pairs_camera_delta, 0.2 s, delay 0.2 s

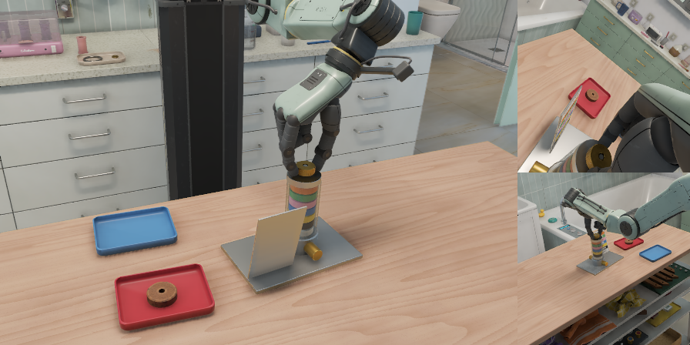R 77 -14 886, -3 88 48, -90 18 -39, 15, tips 19 32 149, 20 78 150, 8 54 75, -13 52 67. Camera 1438, 3 -88 -48

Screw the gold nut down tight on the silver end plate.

position x=+0 y=-1 z=+0 rotation rx=-0.1 ry=+15.9 rz=+8.9 grip=-15 thumb thumb_x=+5 thumb_y=+18 thumb_z=-5 index index_x=+2 index_y=-16 index_z=-5 middle middle_x=+0 middle_y=+0 middle_z=+0 ring ring_x=+0 ring_y=+0 ring_z=+0
